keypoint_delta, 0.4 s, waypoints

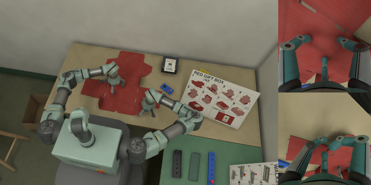R 54 1377 612, -13 99 3, -97 -13 20, 9, tips 0 0 146, 16 9 108, -17 10 109. L -168 1386 804, 1 100 0, -75 0 66, 81, tips 0 46 146, 45 -24 146, -42 -24 146. Base. Camera 2163, 0 88 48, 100 0 0

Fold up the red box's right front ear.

R450476510497500501497499501t500500500i500500500m500499500 L498513500495499502502500496t500504501i497499501m500500501 B500500500
